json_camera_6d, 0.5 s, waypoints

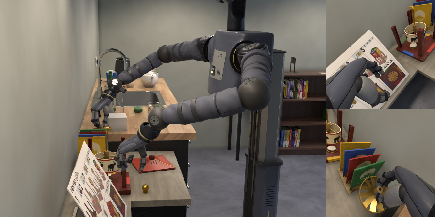R -303 83 2062, 6 99 8, -77 10 -62, 8, tips 14 36 124, 24 60 125, 6 59 125, -10 42 56, -22 42 51. L -105 200 1439, 2 93 36, 97 7 -25, 44, tips 15 -17 124, 23 -76 126, 6 -77 126, -10 -40 66, -22 -39 59. Base. Camera 735, 1 -97 -23
{"right": {"position": [-0.303, 0.083, 2.062], "rotation": [0.630, 0.024, -0.777, -0.774, 0.100, -0.625], "gripper": 0.008, "thumb": [0.014, 0.036, 0.124], "index": [0.024, 0.060, 0.125], "middle": [0.006, 0.059, 0.125], "ring": [-0.010, 0.042, 0.056], "little": [-0.022, 0.042, 0.051]}, "left": {"position": [-0.105, 0.200, 1.439], "rotation": [0.259, -0.353, 0.899, 0.966, 0.074, -0.249], "gripper": 0.044, "thumb": [0.015, -0.017, 0.124], "index": [0.023, -0.076, 0.126], "middle": [0.006, -0.077, 0.126], "ring": [-0.010, -0.040, 0.066], "little": [-0.022, -0.039, 0.059]}, "base": [0.000, 0.000, 0.000]}

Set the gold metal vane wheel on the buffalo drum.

{"right": {"position": [-0.286, 0.014, 1.962], "rotation": [0.775, -0.016, -0.632, -0.626, 0.129, -0.769], "gripper": 0.000, "thumb": [0.015, 0.051, 0.119], "index": [0.022, 0.052, 0.122], "middle": [0.006, 0.052, 0.122], "ring": [-0.010, 0.042, 0.056], "little": [-0.022, 0.042, 0.051]}, "left": {"position": [-0.105, 0.200, 1.439], "rotation": [0.259, -0.354, 0.899, 0.966, 0.074, -0.249], "gripper": 0.044, "thumb": [0.015, -0.017, 0.124], "index": [0.023, -0.076, 0.126], "middle": [0.006, -0.076, 0.126], "ring": [-0.010, -0.041, 0.065], "little": [-0.021, -0.039, 0.060]}, "base": [0.000, 0.000, -0.001]}
